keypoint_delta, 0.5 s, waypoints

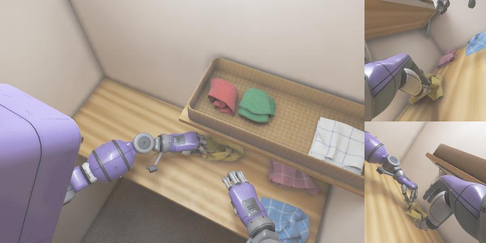R 98 774 204, -15 87 48, -28 -50 82, 52, tips 14 13 124, 21 80 126, 4 80 125, -13 80 122. L 30 892 380, 58 81 8, -81 58 -10, 0, tips 15 -39 125, 22 -50 126, 4 -48 126, -13 -47 122. Base. Camera 1748, -4 87 49, 100 5 0

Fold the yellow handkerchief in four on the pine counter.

R499500500502502496500497504t500500500i500500500m500499500r500500500 L440449504492504506499499510t502479492i498512495m501507496r500499499 B500500500
